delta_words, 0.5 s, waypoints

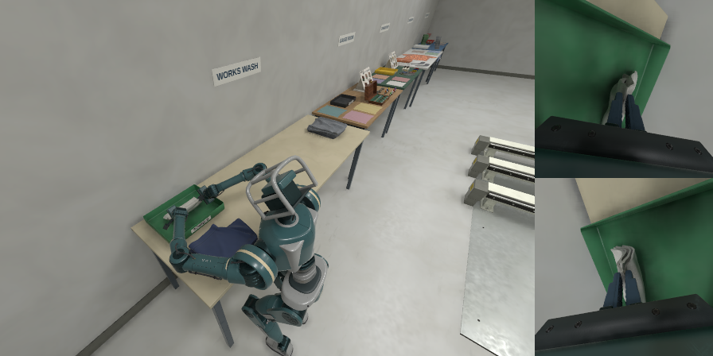R -459 1015 1062, -61 69 40, 54 73 -43, 7. L -584 1017 904, -52 69 50, -55 -72 43, 7. Base. Camera 1110, -1 62 78, 100 2 0

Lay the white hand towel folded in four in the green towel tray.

R right 16 down 20 near 14 tipnear 5 tipright 7 close 2 L right 16 down 20 near 12 tipnear 5 tipright 7 close 1 B500500500
